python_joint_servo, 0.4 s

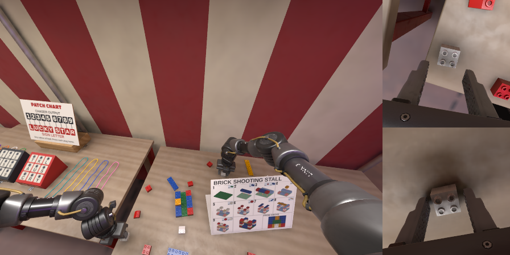R joints 70 17 -126 51 -45 8 -28, 577 -274 20, 1 0 -100, -30 -95 0, 46. L joints 58 49 -109 120 -59 -39 -33, 295 305 73, 0 0 -100, -12 -99 0, 46. Torso joints 900. Base. Head -6 40. Camera 135 -8 825, 76 -8 -64, -10 -99 0
right.servo_j([1.222, 0.290, -2.191, 0.892, -0.790, 0.134, -0.492])
right.gripper.move(0.046)
left.servo_j([1.014, 0.859, -1.905, 2.090, -1.033, -0.677, -0.585])
left.gripper.move(0.046)
torso.move(0.900)
base.move(0.000, 0.000, 0.000)
head.move(-0.100, 0.701)

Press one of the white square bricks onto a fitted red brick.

right.servo_j([1.221, 0.288, -2.192, 0.887, -0.790, 0.137, -0.493])
right.gripper.move(0.009)
left.servo_j([1.014, 0.858, -1.905, 2.091, -1.034, -0.677, -0.584])
